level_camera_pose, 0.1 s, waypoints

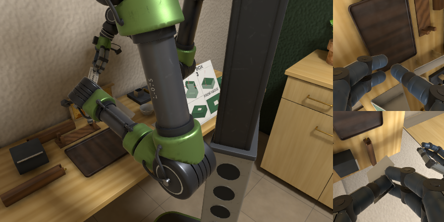R -294 424 934, -18 69 -70, 66 -45 -61, 0, tips 0 -4 144, 12 5 146, -12 4 146. L -272 509 718, -13 91 38, -31 -40 86, 4, tips 0 11 145, 12 -10 146, -12 -10 147. Base. Camera 794, 0 56 83, 100 0 0
R426606484482569430566455439000t500500500i500500500m500500500 L432627430487591538469460586004t500500500i500500500m500500500 B500500500

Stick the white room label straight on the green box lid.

R427606484482569430565455439000t500505498i500494497m500495498 L432627430486592538470460587004i500499500 B468441475
